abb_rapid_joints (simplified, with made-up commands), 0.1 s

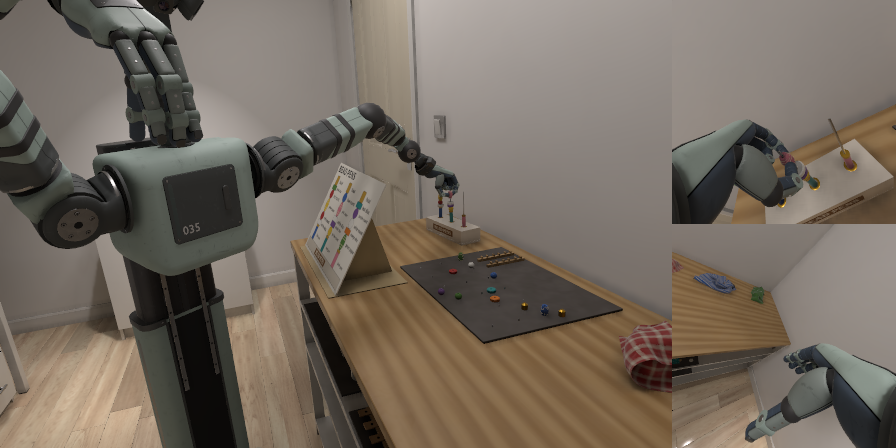R joints 158 27 53 77 75 -32 -44, 516 -220 467, 0 0 -100, 100 0 0, 81, tips 13 -10 103, 18 89 104, 3 90 105, -11 90 102. L joints 147 70 -102 53 -55 5 33, 141 831 132, 30 0 -95, -25 -97 -8, 4, tips 15 -26 91, 15 -49 92, 5 -38 54, -8 -36 48. Torso joints 730. Base. Camera 886 -377 482, -70 65 -28, 70 71 -9
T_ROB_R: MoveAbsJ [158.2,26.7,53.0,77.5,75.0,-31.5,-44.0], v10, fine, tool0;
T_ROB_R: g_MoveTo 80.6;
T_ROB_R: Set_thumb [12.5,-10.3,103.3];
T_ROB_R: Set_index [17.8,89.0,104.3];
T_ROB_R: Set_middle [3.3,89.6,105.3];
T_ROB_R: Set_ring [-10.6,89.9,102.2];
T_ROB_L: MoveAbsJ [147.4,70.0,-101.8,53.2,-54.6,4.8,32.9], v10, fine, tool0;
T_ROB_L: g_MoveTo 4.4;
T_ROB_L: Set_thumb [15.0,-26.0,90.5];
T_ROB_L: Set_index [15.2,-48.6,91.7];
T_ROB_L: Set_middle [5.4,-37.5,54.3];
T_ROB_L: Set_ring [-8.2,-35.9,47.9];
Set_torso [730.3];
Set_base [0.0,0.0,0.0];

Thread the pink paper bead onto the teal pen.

T_ROB_L: MoveAbsJ [146.9,71.0,-100.0,53.0,-53.5,4.9,32.1], v80, fine, tool0;
T_ROB_L: g_MoveTo 0.0;
T_ROB_L: Set_thumb [14.8,-29.2,88.7];
T_ROB_L: Set_index [15.9,-45.4,90.0];
T_ROB_L: Set_middle [5.4,-37.0,54.6];
T_ROB_L: Set_ring [-8.2,-36.0,47.8];
